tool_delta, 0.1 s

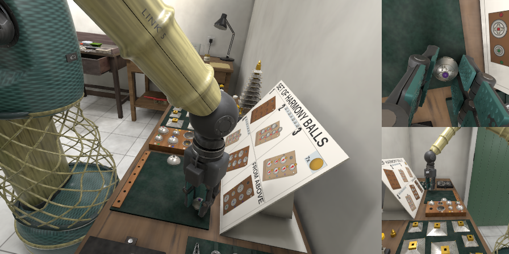R 53 380 296, 0 100 0, 80 0 -60, 29. Camera 429, 4 52 85, 100 -8 0

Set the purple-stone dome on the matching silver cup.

R530471476500500488494
